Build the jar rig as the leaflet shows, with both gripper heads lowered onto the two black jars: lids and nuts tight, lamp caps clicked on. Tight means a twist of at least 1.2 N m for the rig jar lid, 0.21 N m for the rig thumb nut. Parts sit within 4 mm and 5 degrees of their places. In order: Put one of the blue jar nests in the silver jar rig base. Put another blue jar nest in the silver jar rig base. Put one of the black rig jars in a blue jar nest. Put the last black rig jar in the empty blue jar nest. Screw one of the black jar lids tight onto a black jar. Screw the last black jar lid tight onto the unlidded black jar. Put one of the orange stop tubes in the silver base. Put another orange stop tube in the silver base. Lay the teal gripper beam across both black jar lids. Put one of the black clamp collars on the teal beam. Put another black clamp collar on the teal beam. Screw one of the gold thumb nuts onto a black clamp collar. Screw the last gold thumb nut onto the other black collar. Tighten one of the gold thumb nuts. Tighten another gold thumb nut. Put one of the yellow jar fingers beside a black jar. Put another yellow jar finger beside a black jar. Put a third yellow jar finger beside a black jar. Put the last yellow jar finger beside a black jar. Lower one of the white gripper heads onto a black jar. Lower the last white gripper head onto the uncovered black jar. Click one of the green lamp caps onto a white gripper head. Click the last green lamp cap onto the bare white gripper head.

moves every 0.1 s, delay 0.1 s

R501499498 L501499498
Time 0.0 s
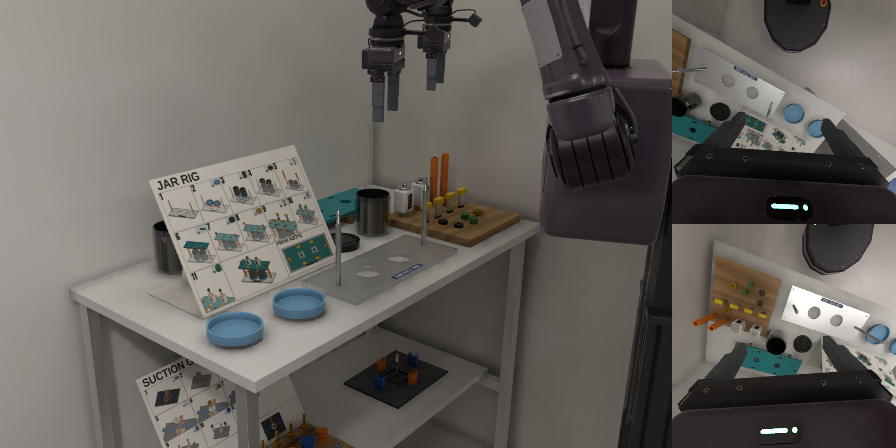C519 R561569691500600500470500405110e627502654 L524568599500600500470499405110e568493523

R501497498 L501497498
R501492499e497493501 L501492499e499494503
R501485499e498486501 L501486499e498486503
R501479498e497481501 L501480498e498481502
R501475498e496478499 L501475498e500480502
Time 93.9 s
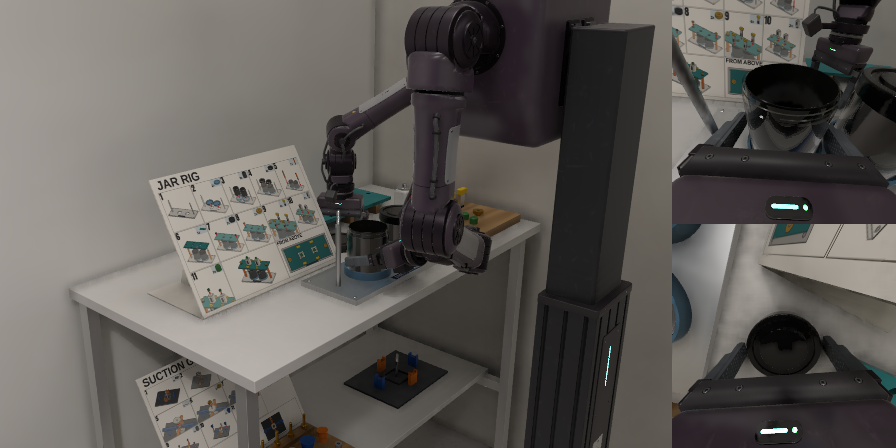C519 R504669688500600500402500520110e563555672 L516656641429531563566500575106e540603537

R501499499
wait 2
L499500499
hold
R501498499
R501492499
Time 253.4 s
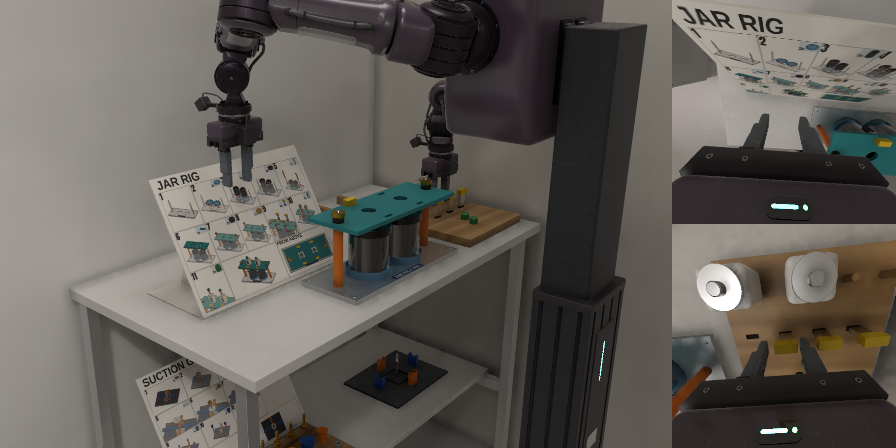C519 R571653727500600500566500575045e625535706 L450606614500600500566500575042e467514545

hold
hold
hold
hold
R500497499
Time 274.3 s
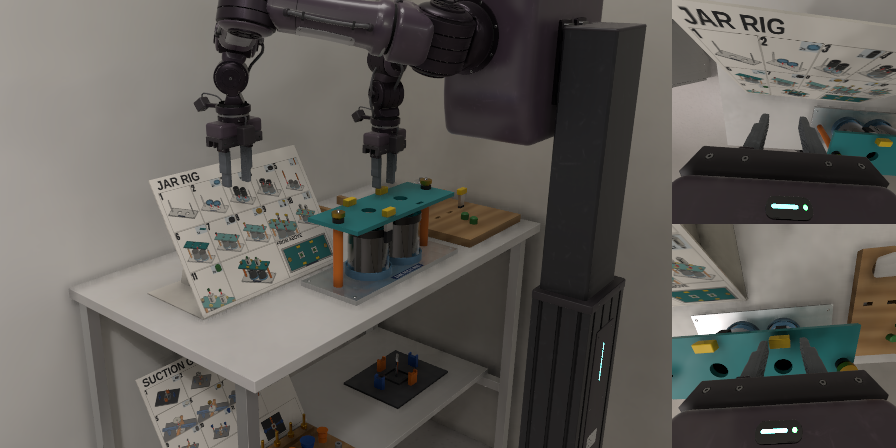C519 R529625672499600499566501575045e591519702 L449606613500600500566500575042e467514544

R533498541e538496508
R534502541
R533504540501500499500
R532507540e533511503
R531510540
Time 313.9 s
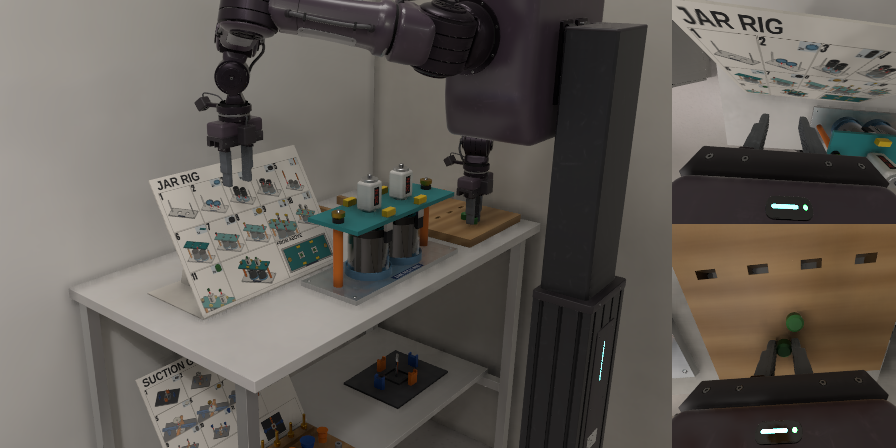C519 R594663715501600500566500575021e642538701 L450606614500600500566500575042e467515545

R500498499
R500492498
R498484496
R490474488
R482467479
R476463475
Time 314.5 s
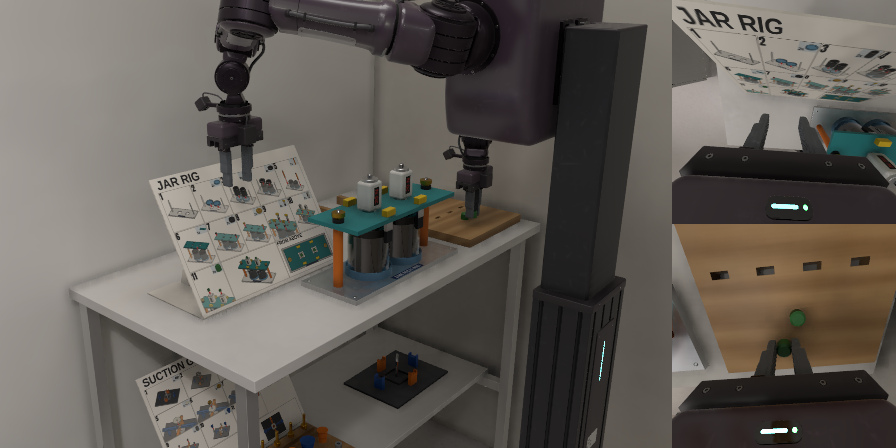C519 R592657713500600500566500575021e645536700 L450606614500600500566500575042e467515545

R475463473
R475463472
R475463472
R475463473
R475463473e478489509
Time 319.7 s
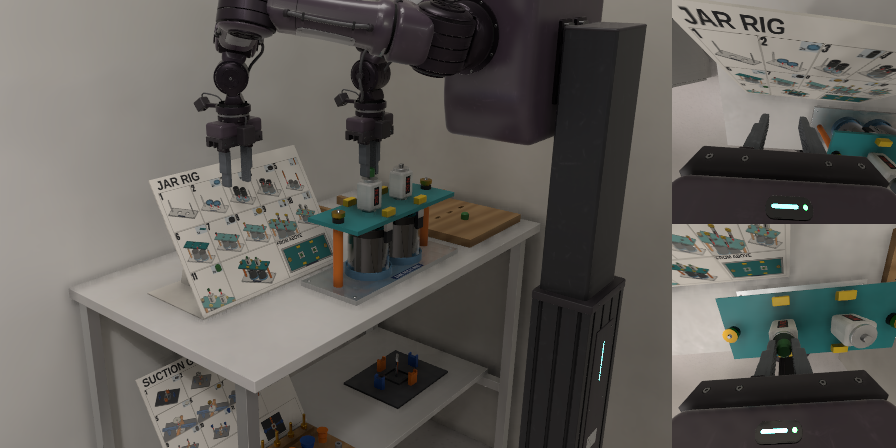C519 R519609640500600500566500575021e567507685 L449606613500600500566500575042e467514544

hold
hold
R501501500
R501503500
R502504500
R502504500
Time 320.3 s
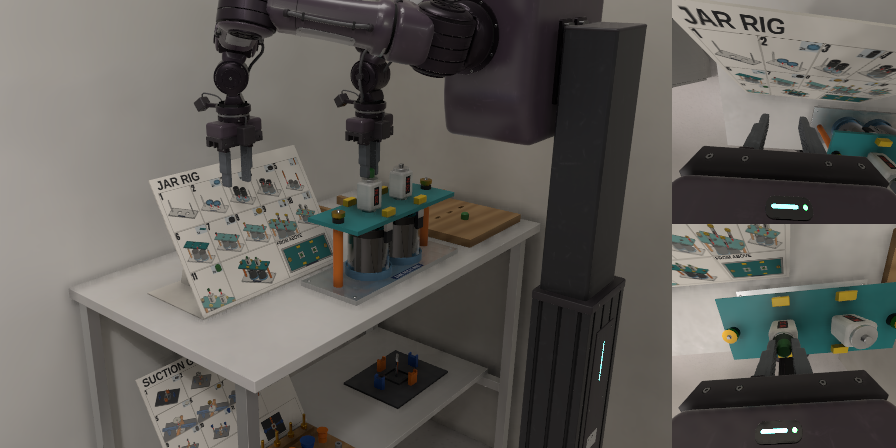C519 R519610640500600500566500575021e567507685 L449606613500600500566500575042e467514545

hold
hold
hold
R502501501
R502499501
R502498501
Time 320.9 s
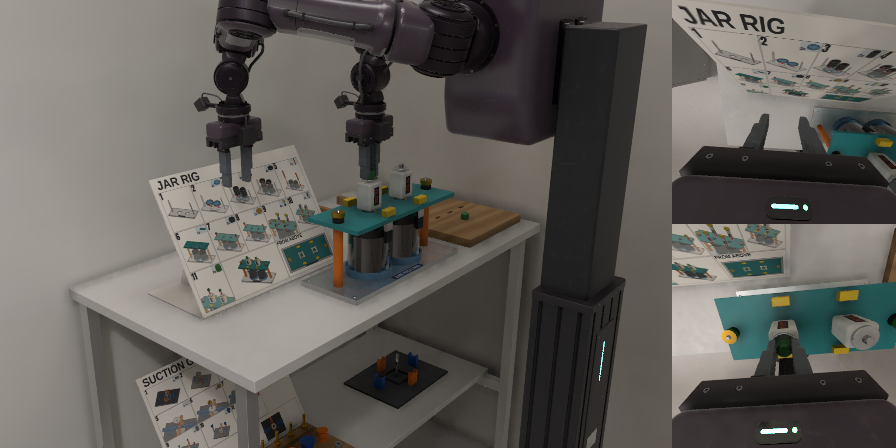C519 R519610640500600500566500575021e567508685 L449606613500600500566500575042e467514545

R502497501
hold
R502500500
hold
hold
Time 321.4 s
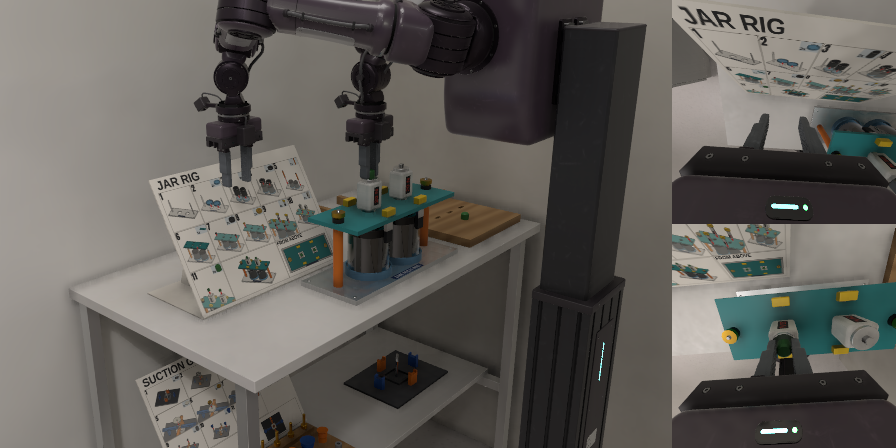C519 R519610640500600500566500575021e567508686 L449606613500600500566500575042e467514544

hold
R502499500500500500515
R502499500500500500514
hold
hold
hold
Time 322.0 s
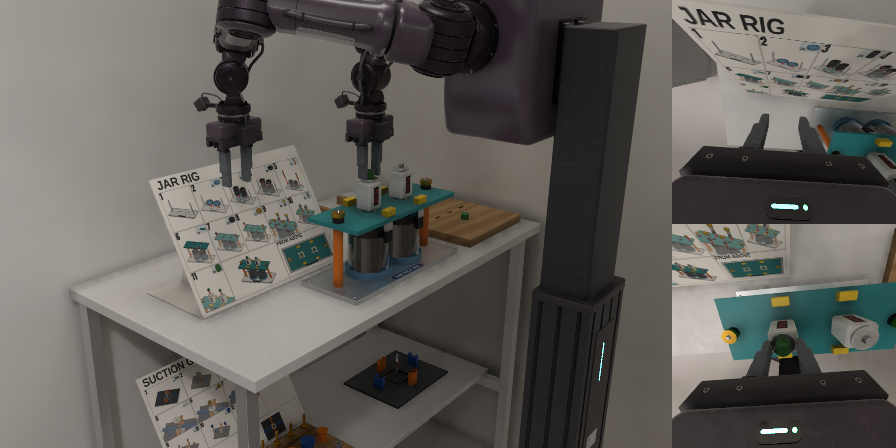C519 R519610640500600500566500575036e567508686 L449606613500600500566500575042e467514545

hold
hold
hold
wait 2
R502492500
R503483502500500500503
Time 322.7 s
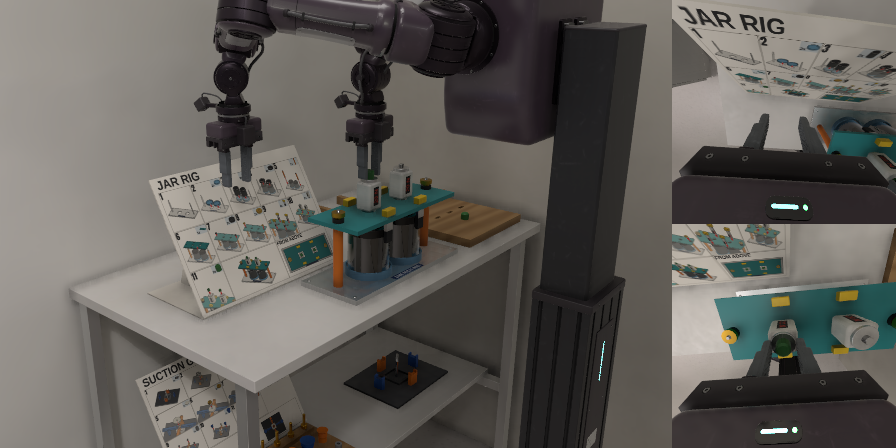C519 R519610640500600500566500575035e567508686 L449606613500600500566500575042e467514545

R512479513
R522480524e529486516
R530488534e537489521
R534497540
R535500541
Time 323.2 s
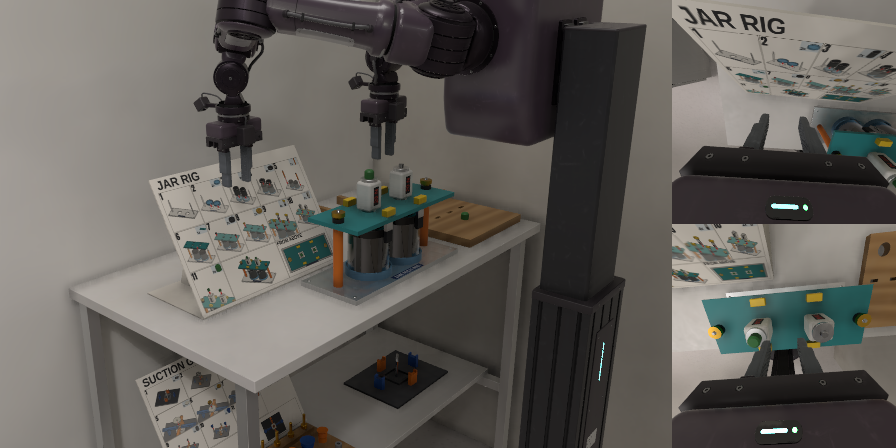C519 R527601649500600500566500575038e580501692 L449606613500600500566500575042e467514545

R535501540
R534503540
R534506540e547504512
R534510539
R533514538
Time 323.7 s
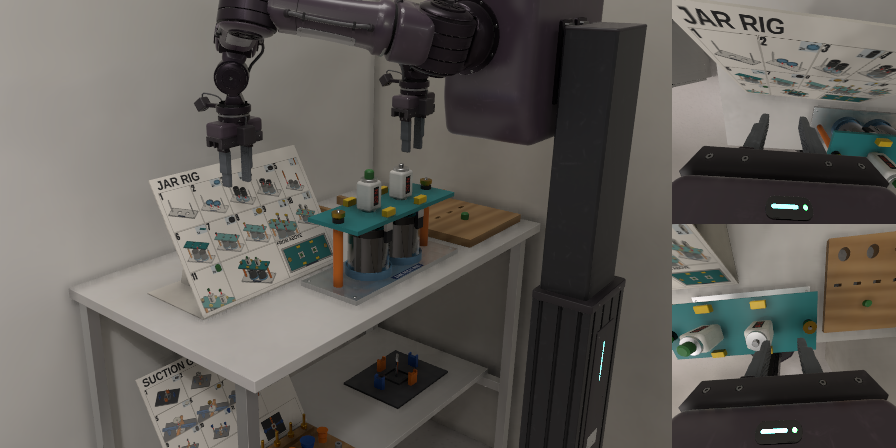C519 R548604674500600500566500575038e607503702 L450606613500600500566500575042e467514544

R532518537
R531522536e538525504
R529527534e536530503
R528530532e530532500
R527532531e526529498
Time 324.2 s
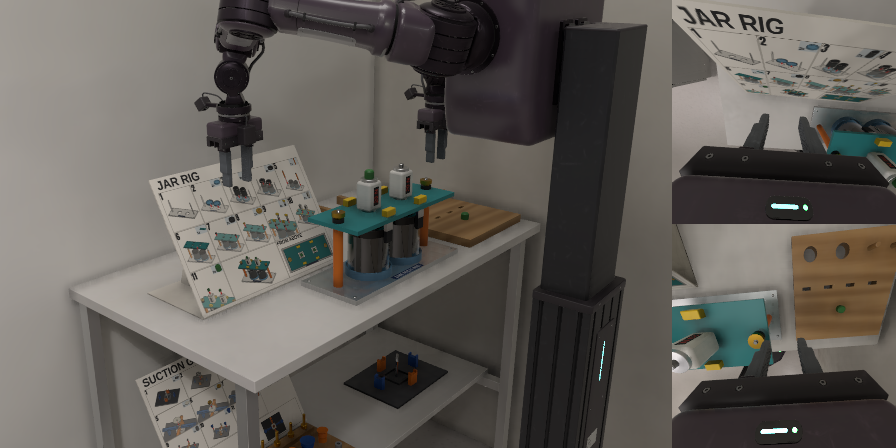C519 R565616694500600499566501575038e630515704 L450606614500600500566500575042e467515544

R526533530e521524497
R525533530e515517497
R526534530e514515497
R525534530
R525533529
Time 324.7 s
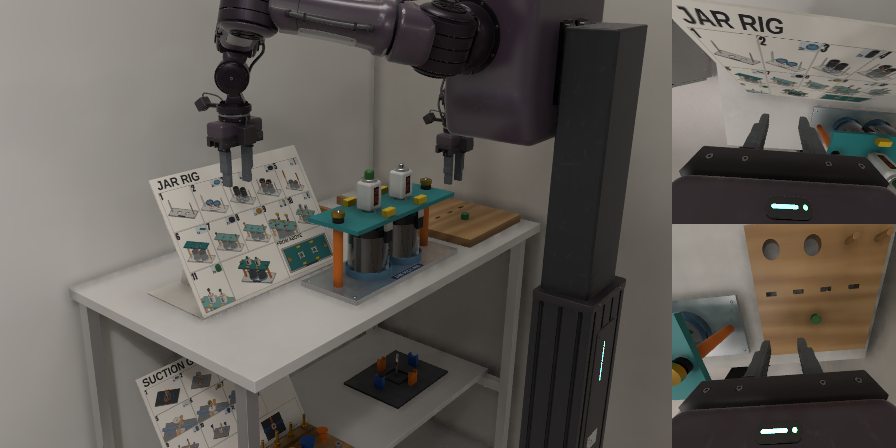C519 R579636711500600499566500575038e642528702 L450606614500600500566500575042e467515545

R525532528
R523531526e499512499
R514524517e495511501
R507518506e493505502
R501508501
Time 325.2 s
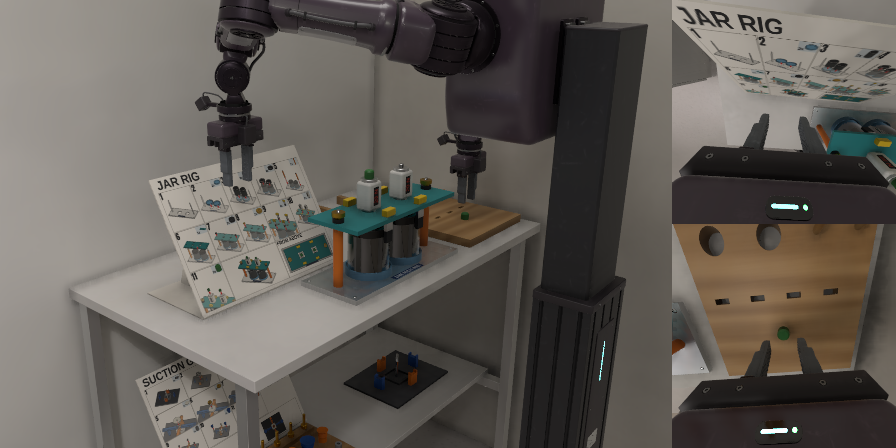C519 R590651724500600499566500575038e643533701 L450606614500600500566500575042e467514545

R500501499
hold
hold
hold
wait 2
R500499498
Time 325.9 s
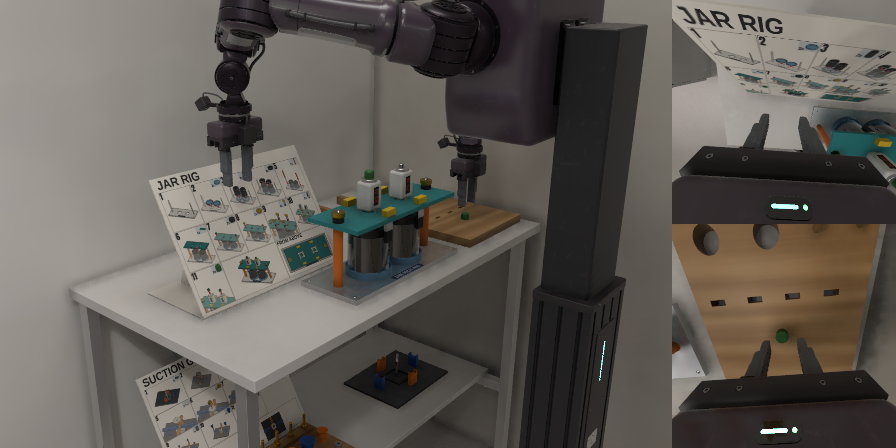C519 R590653725500600500566500575038e642534702 L450606614500600500566500575042e467515545

R499499497
hold
hold
hold
R500504498
R499509498
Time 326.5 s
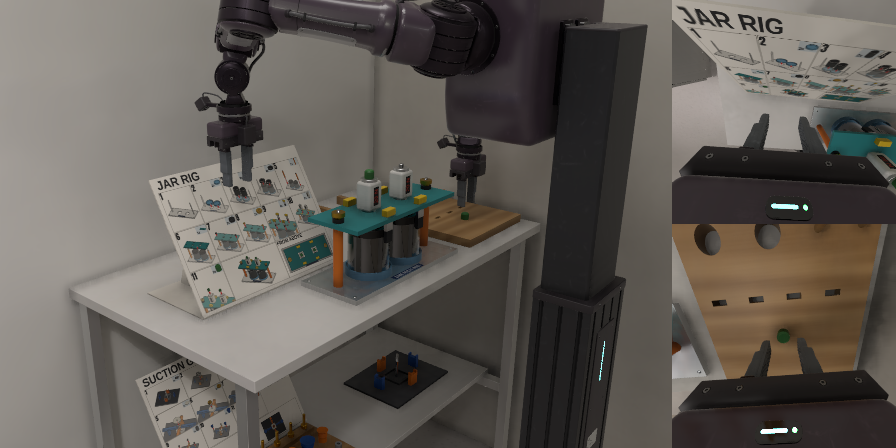C519 R590653724500600500566500575038e641534702 L450606614500600500566500575042e467515545

R499515498500500501500
R500518499
R500516498
R500511499
R500505499
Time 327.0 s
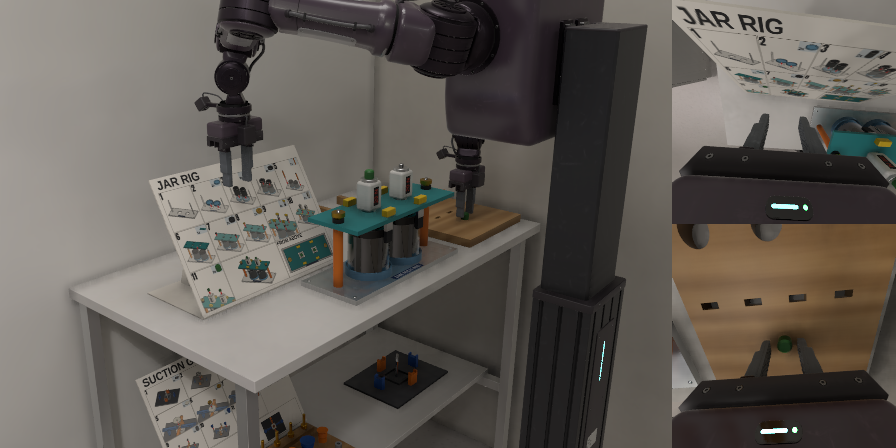C519 R590661724499600500566501575038e637537703 L450606614500600500566500575042e467515545

hold
hold
R500499499500500500470
hold
hold
hold
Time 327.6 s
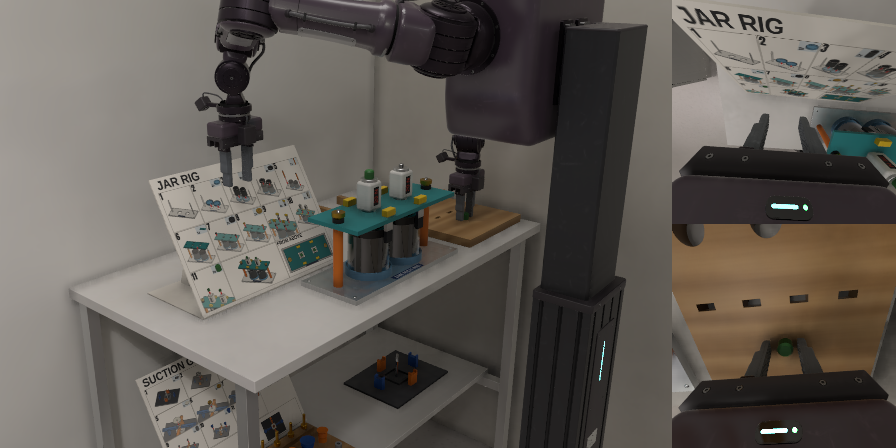C519 R589663724499600500566501575038e636538703 L450606614500600500566500575042e467515544

hold
hold
R501498499
R500492498
R498484496
R491475487
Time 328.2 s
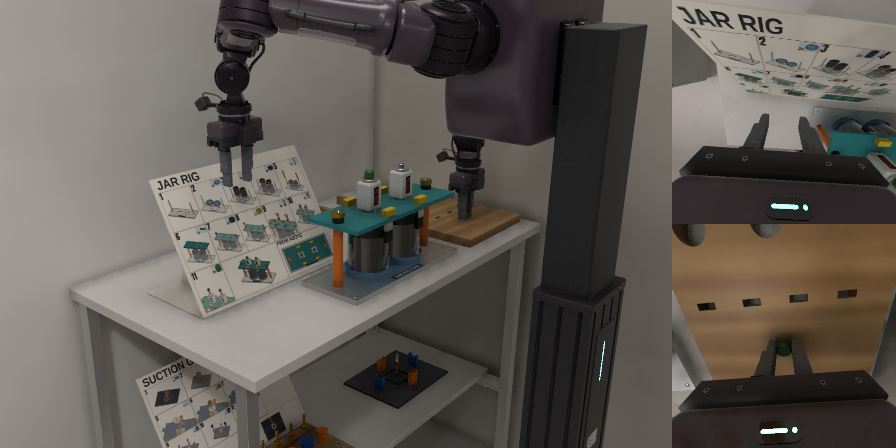C519 R589662724499600500566501575021e637538703 L450606614500600500566500575042e467515545

R484468478
R479466472
R477466470
R477465470
R477465470e489491504
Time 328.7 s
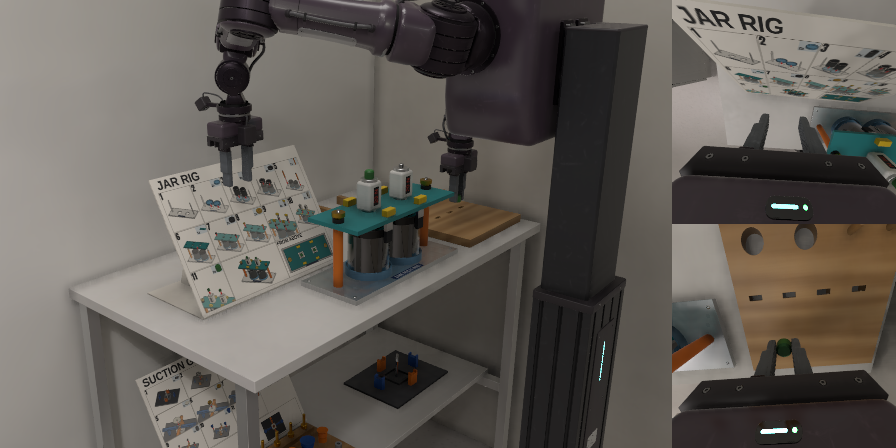C519 R580646712499600500566501575021e641533702 L450606614500600500566500575042e467515545

R477466470e485491505
R477467469e483491506
R477468468
R476468468
R475469468
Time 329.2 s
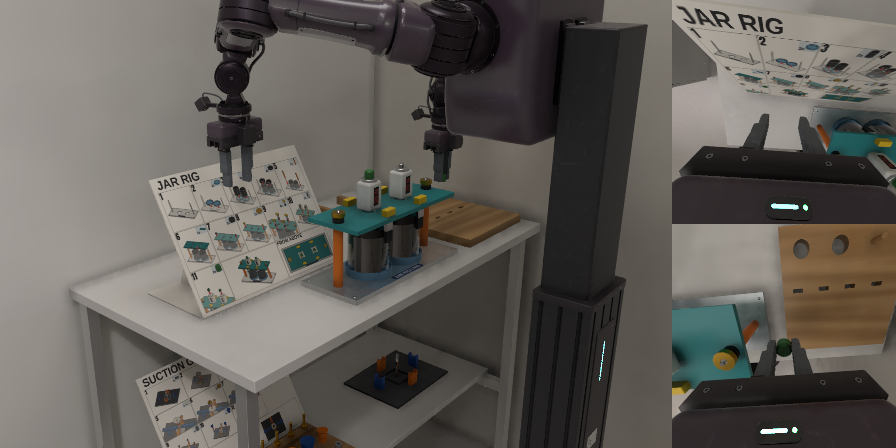C519 R567627696499600500566501575021e635528704 L450606614500600500566500575042e467515545

R475470467e466484505
R475471467e460474502
R475472466e457467498
R475473466e459469495
R474472466e459470491
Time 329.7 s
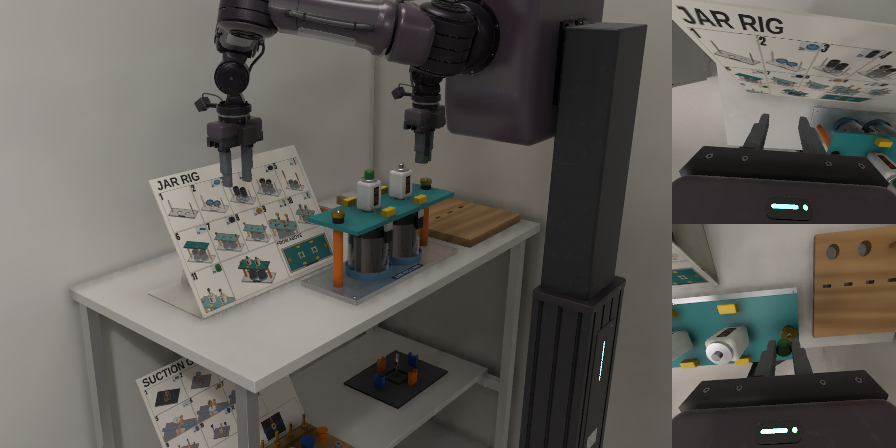C519 R552611679499600500566500575021e616517706 L450606614500600500566500575042e467515545

R475474467e461472488
R478477469e465475486
R485489478e474483488
R492501489e484493493
R498504496e493499497
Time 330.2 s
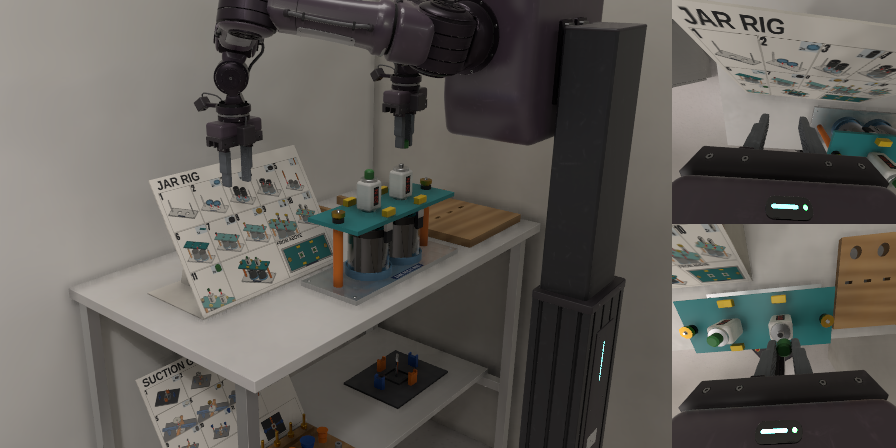C519 R540599663500600500566500575021e597502700 L449606613500600500566500575042e467514545

hold
hold
hold
hold
hold
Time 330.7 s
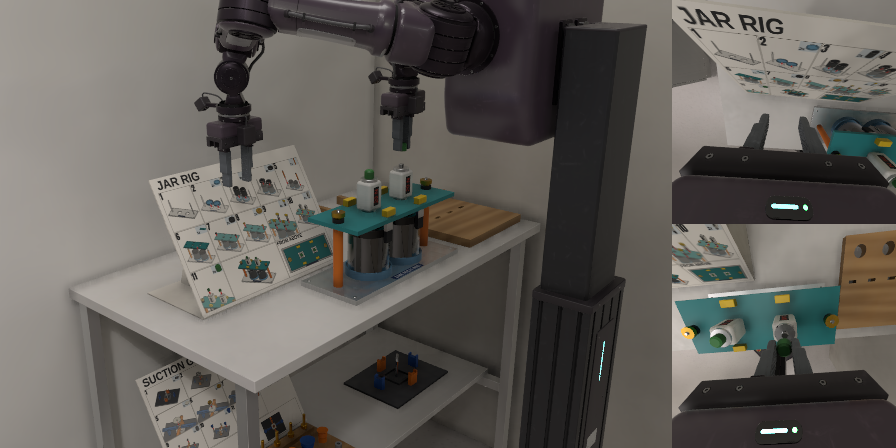C519 R539600662499600500566501575021e596502699 L450606613500600500566500575042e467515544

R501500500
R502500501
hold
R502500500
hold
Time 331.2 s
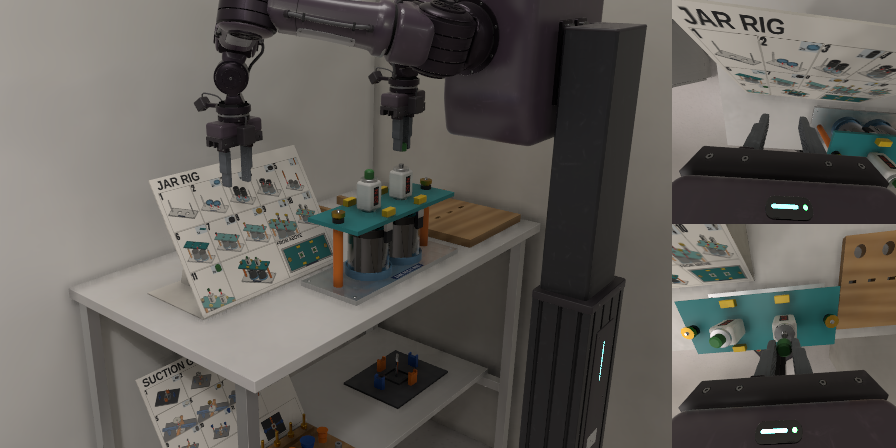C519 R539600662499600500566501575021e596502699 L449606613500600500566500575042e467515544

hold
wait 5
R501507500
R501514500
R501515501
R501514501
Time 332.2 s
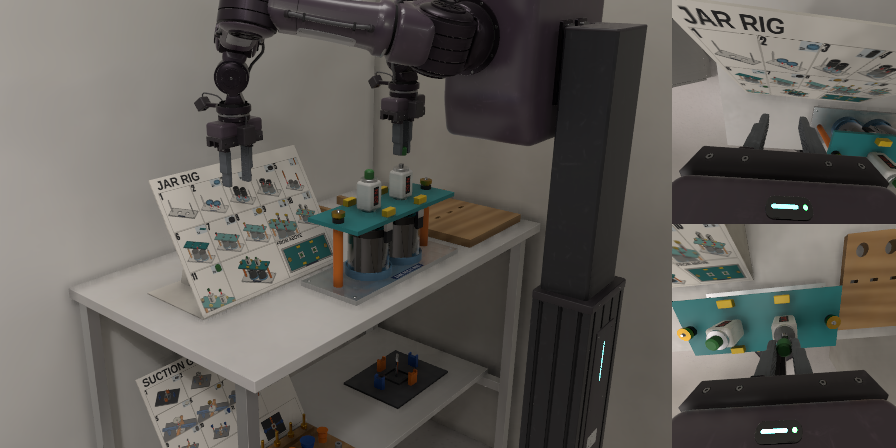C519 R539604662500600500566501575021e595504700 L450606613500600500566500575042e467515544

R502511500
R502508499
hold
hold
hold
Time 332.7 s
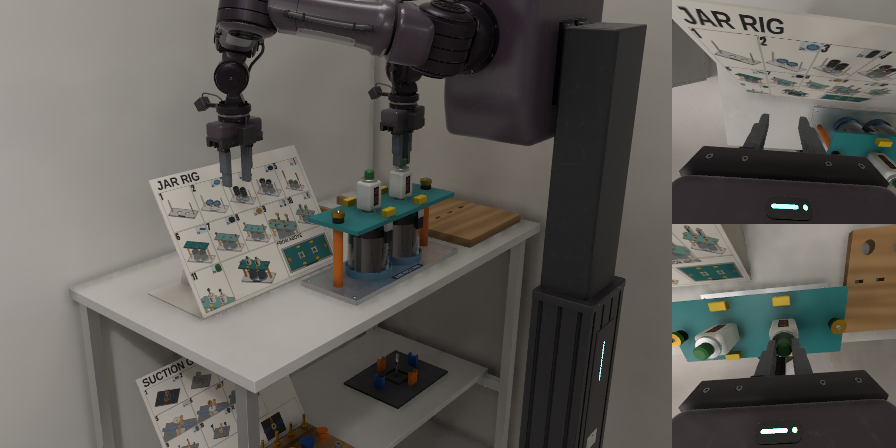C519 R539609662499600500566501575021e593507700 L450606613500600500566500575042e467515544

R501501500
R501504500
R502505500
R502503500
R502503500
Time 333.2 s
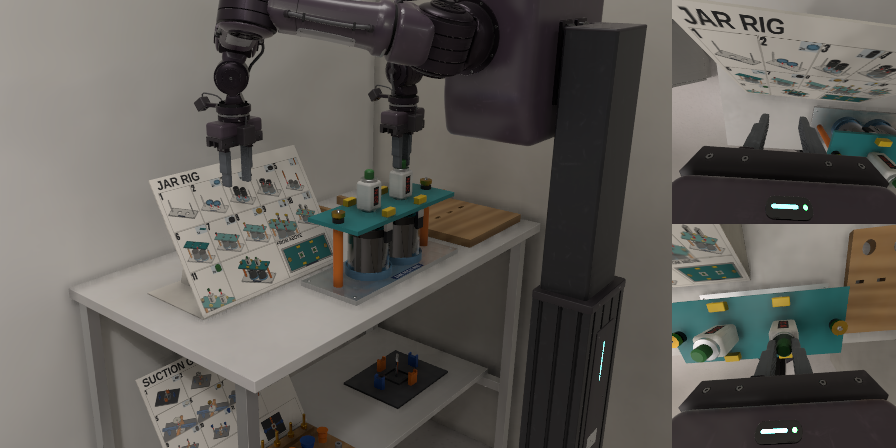C519 R539610662499600500566501575021e593508700 L449606613500600500566500575042e467515544

hold
hold
R501501500
R501500500
R502498500
R502497499
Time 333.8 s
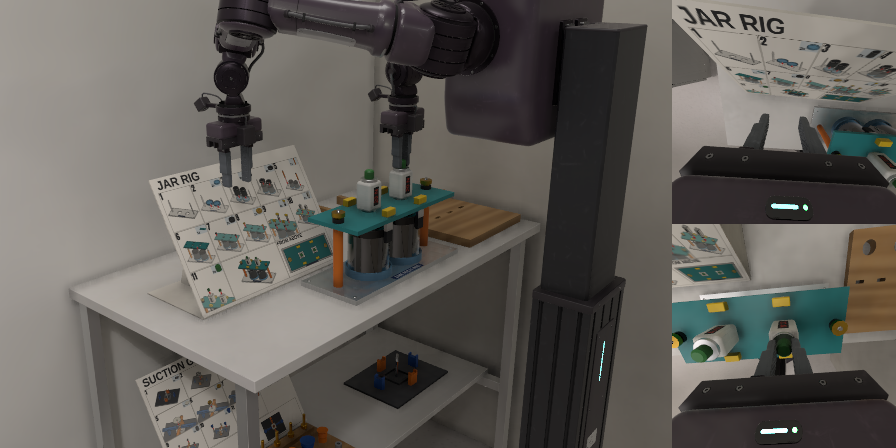C519 R539610662499600500566501575021e593508700 L449606613500600500566500575042e467515545

R501498499
R501500499
hold
hold
R501500500500500500514
hold
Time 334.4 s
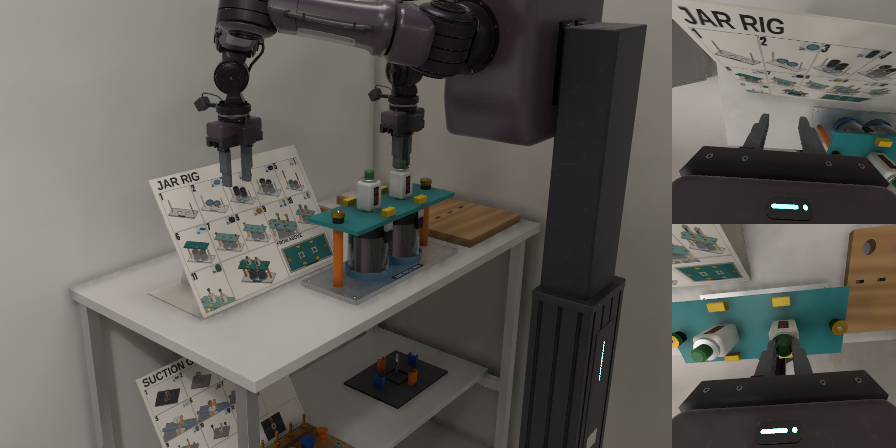C519 R539610662499600500566501575021e593508700 L450606613500600500566500575042e467515544

hold
hold
hold
hold
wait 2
R502491501
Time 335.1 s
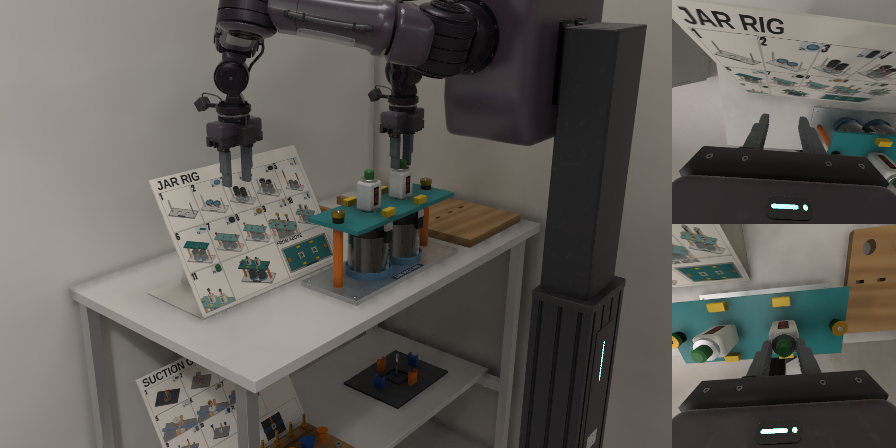C519 R539610662500600500566501575035e593508700 L450606613500600500566500575042e467515544

R503482504
R507478518
R512478533e530487503
R515482544e535492504
R517488550e534500504
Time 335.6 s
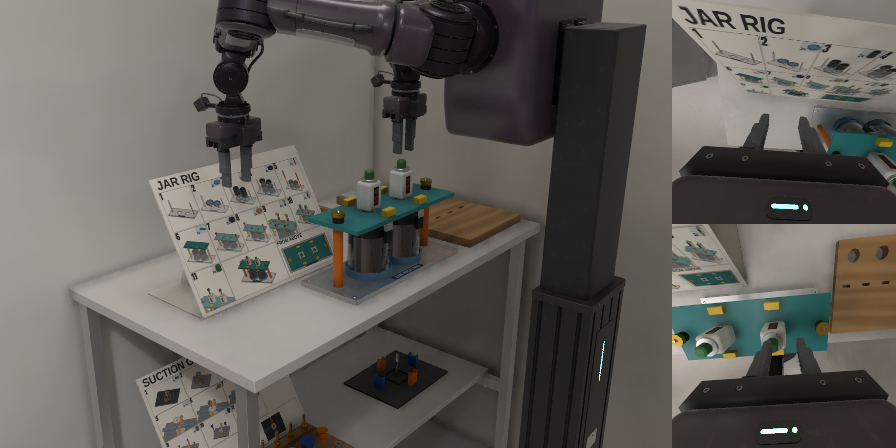C519 R541602670500600500566500575035e602503701 L449606613500600500566500575042e467514544

R517492551
R516491551
R516491549501500499500
R515492545
R511493534
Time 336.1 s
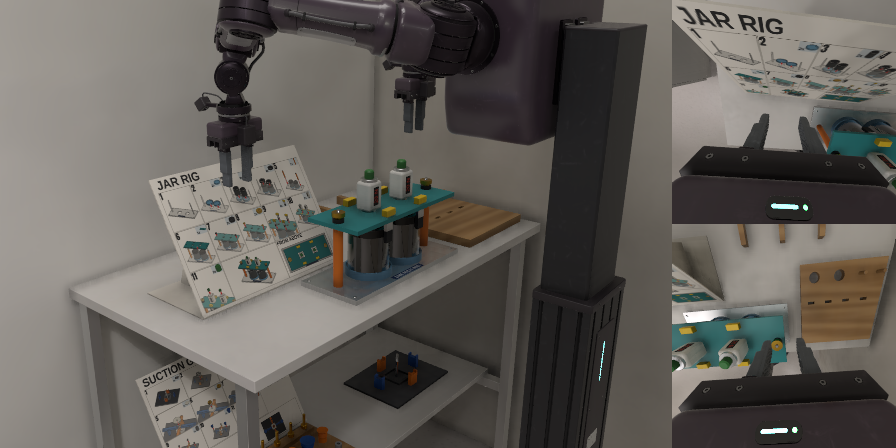C519 R550596698500600499566501575035e621504703 L450606614500600500566500575042e467514545

R508496522
R504497510
hold
hold
hold
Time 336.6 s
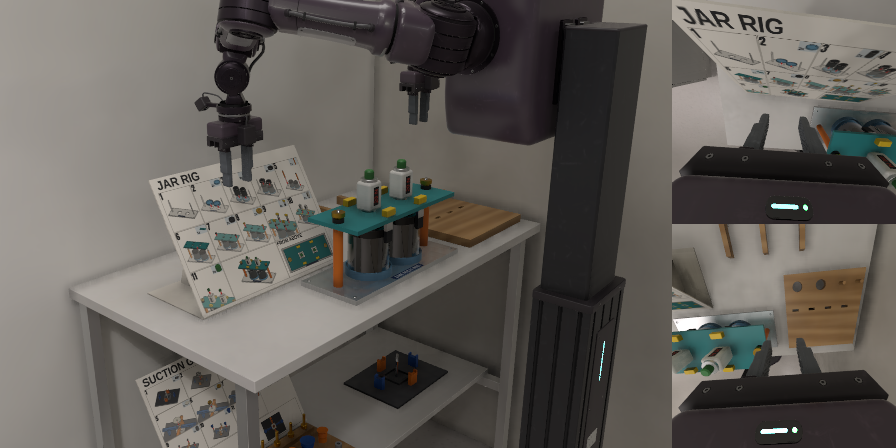C519 R554594709500600500566500575035e625505703 L450606614500600500566500575042e467514544

R501500499
hold
hold
hold
hold
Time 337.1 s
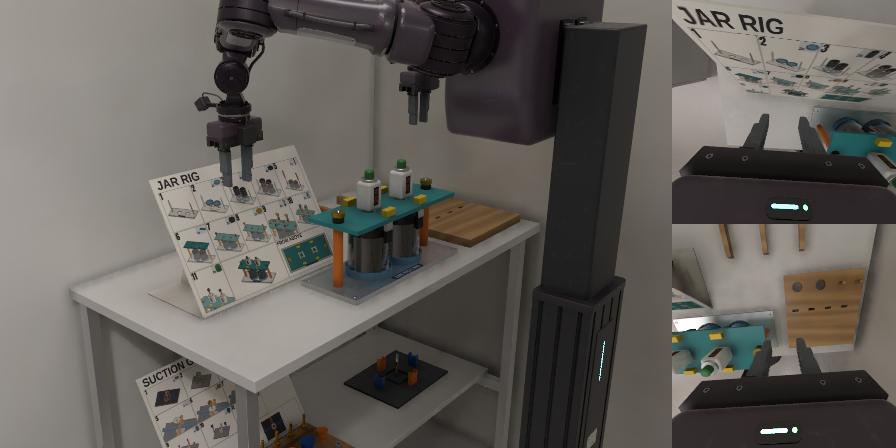C519 R554595709500600500566500575035e625505703 L450606614500600500566500575042e467514544

hold
hold
hold
hold
hold
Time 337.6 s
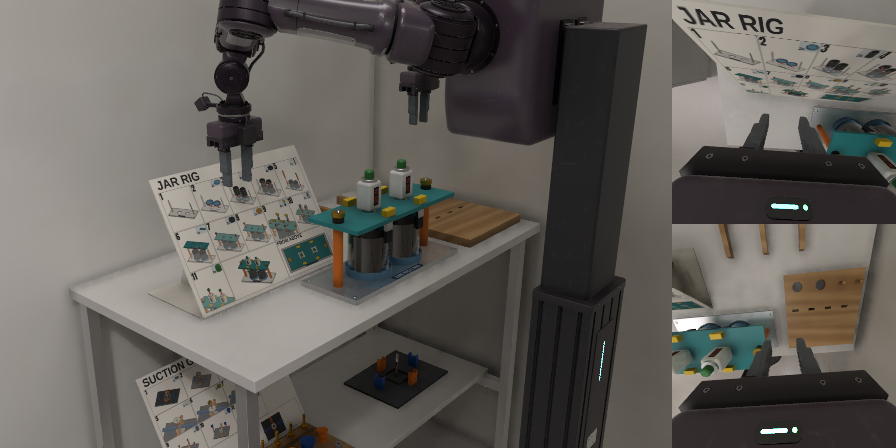C519 R554595709500600500566500575035e625505703 L450606614500600500566500575042e467514544

done
